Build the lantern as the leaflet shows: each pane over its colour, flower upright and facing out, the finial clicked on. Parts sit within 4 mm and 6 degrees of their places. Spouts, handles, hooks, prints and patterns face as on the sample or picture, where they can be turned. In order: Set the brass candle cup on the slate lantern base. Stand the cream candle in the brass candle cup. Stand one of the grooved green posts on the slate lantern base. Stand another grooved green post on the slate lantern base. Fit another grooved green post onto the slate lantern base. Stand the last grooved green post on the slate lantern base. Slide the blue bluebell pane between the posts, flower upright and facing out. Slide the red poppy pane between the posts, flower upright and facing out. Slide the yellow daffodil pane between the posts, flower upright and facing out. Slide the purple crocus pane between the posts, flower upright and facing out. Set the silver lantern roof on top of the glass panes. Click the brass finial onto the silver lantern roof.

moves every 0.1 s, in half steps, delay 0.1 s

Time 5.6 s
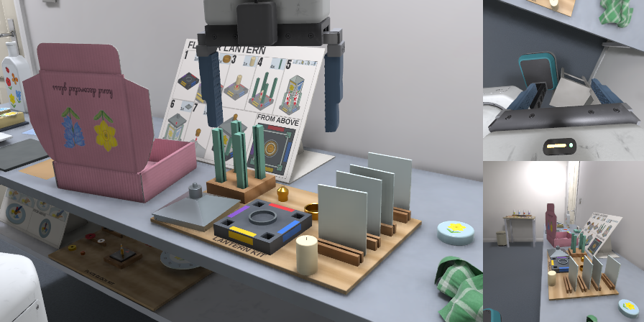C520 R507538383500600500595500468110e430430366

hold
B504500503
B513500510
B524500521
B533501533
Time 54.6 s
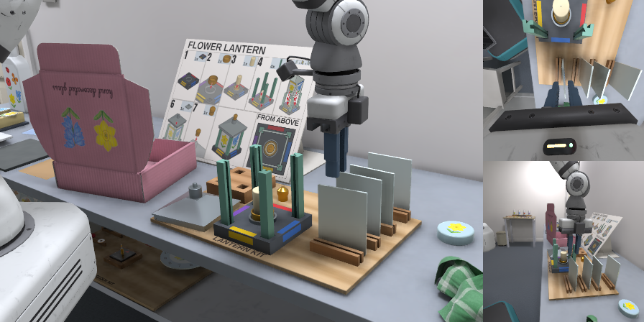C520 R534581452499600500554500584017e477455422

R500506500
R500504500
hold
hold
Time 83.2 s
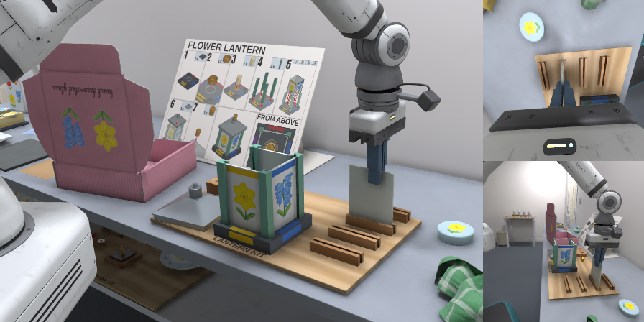C520 R554593467499600500435500424003e491475432

R500464500
R498442502500498500500
R492428506500494500500
R481414524500480500500
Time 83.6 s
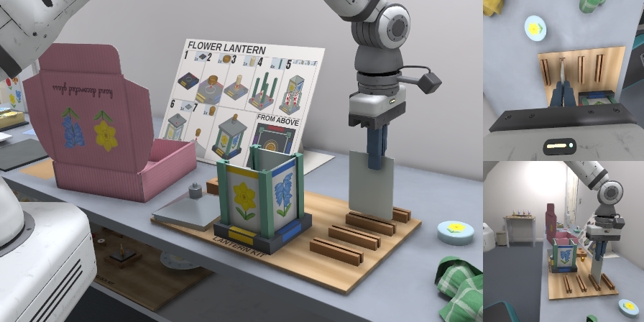C520 R554584468500600500436500423003e489471431

R465410543500466500500
R447418555500452500500
R435428559500440500500
R423438556500432500500
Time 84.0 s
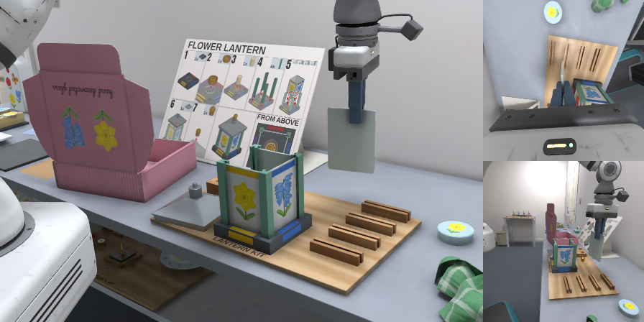C520 R545566477500600500460500408003e479461432

R413444550500426500500
R403452536500420502500
R396456522500418502500
R394464504500418500500
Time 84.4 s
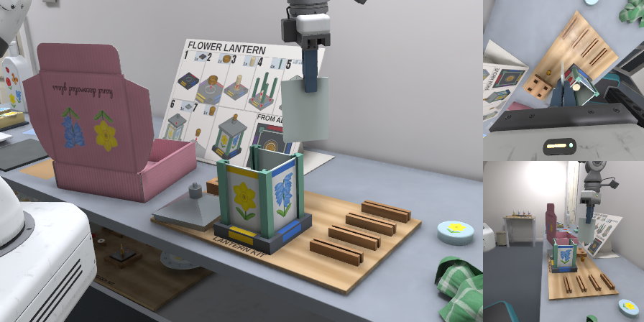C520 R526555486500600500516500401003e466452433

R394472488500420500500
R401486478500430500500
R417498474498442502500
R443514477498460502500
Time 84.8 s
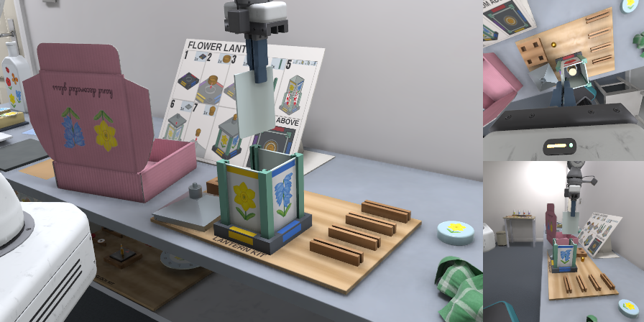C520 R504550484501600500565500424003e451441428

R468524485500478502500
R486524492500490500500
R496518498
R500512500
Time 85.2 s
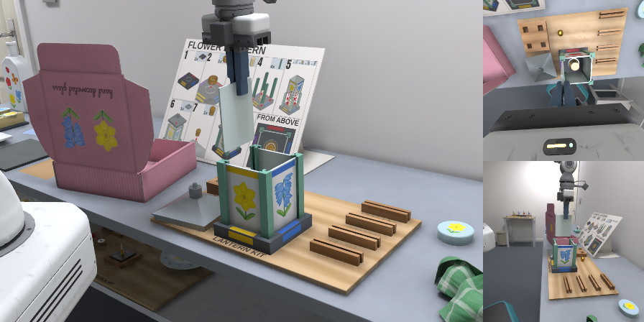C520 R498554481500600500576500435003e448439426

R502508500
hold
hold
R500500500
hold
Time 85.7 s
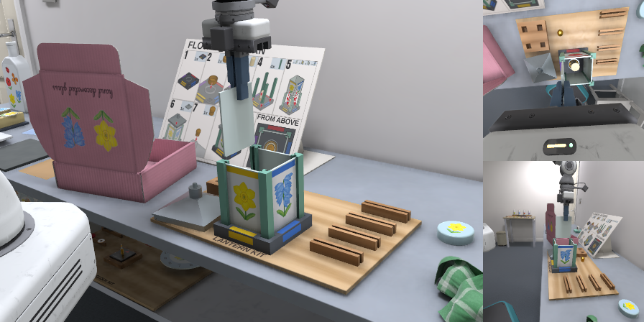C520 R498556481500600500576500435003e448440427

hold
R498504498
R498510498
R498512500
R500508500
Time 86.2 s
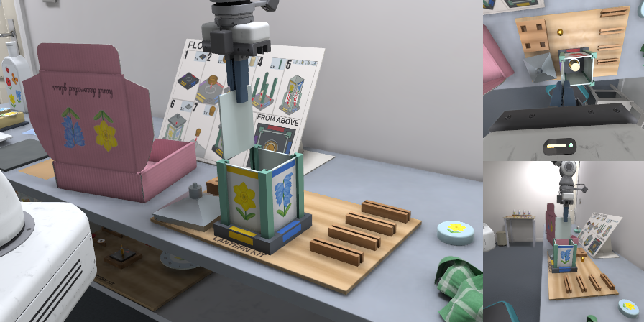C520 R498558481500600500576500435003e449440427

R500504500
hold
hold
hold
R500512500
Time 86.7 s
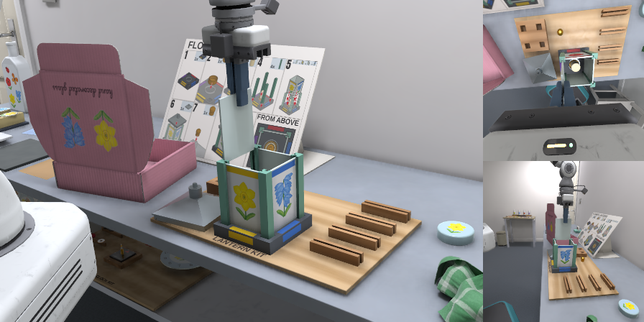C520 R498559481500600500576500435003e449440428

R502530500500502502500
R502554500
R502572500
R500580498
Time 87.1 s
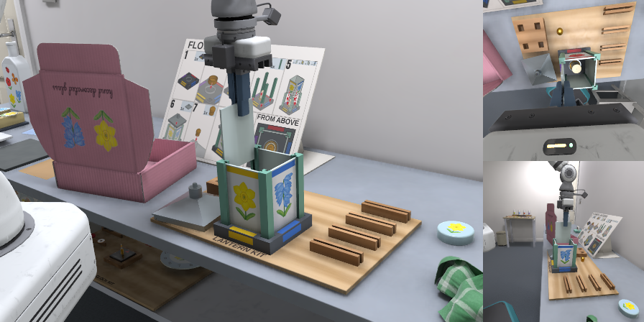C520 R498563481499600500575500434003e452443430

R500578498
R500562500
R500546500
R500530500
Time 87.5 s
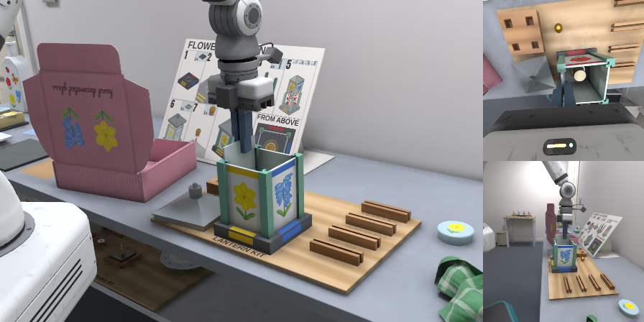C520 R498581481499600500575500434003e459450437

R500520500
R500510500
R500506500
R500504500
